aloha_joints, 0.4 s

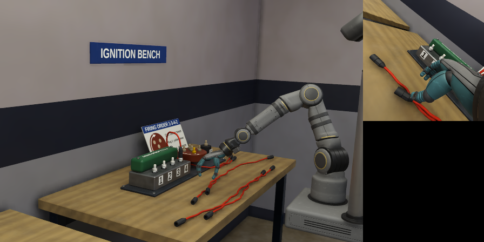R joints 37 22 57 118 -15 5 8, 502 182 71, 6 26 -96, 93 33 15, 42, tips 13 12 105, 18 67 105, 3 67 105. Torso joints 525. Base. Camera -188 1631 556, 48 -86 -16, -87 -50 3
[0.650, 0.388, 0.997, 2.065, -0.255, 0.080, 0.143, 0.53, 0.013, 0.012, 0.105, 0.018, 0.067, 0.105, 0.003, 0.067, 0.105, 0.525, 0.000, 0.000, 0.000]

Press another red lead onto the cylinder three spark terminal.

[0.730, 0.453, 1.059, 2.117, -0.237, 0.043, 0.135, 0.53, 0.013, 0.012, 0.105, 0.018, 0.067, 0.105, 0.003, 0.067, 0.105, 0.525, 0.000, 0.000, 0.000]
